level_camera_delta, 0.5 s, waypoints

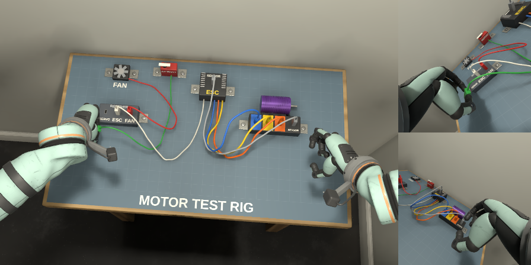R 214 820 219, -40 92 5, -1 -6 100, 16, tips 14 19 91, 14 59 92, 5 36 62. L -231 901 304, -1 100 -3, 0 -3 -100, 5, tips 15 -25 91, 15 -48 92, 6 -37 53. Base. Camera 979, -1 95 31, 100 1 0

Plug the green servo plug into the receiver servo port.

R500500500500500500501t500500500i500500500m500500500 L489496538501503457495t500494497i501506496m500500500 B500500500
